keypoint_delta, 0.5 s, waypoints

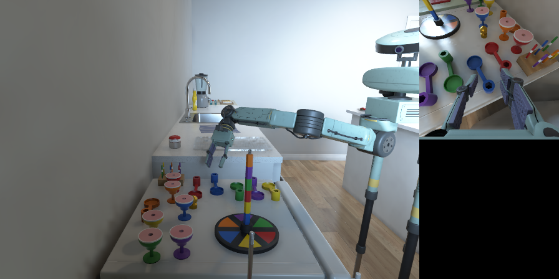R 24 358 1016, -30 71 -64, -91 0 42, 46. Base. Camera 1292, 0 25 97, 100 0 0

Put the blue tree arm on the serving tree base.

R502552498499501502499500502
